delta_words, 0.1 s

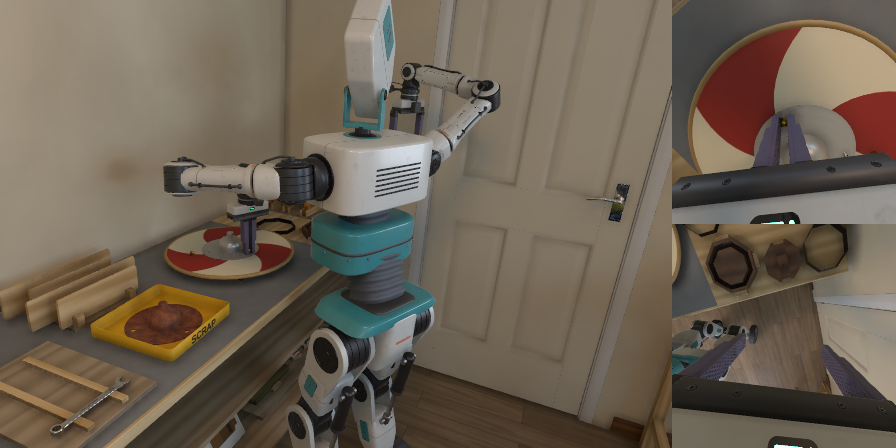R 271 325 1762, 0 100 0, 74 0 67, 128. L -255 643 1454, 0 100 0, -75 0 -66, 12. Base. Camera 684, 2 35 94, 100 -5 0

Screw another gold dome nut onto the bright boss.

R right 0 L right 0 cw 1 open 18 B500500500
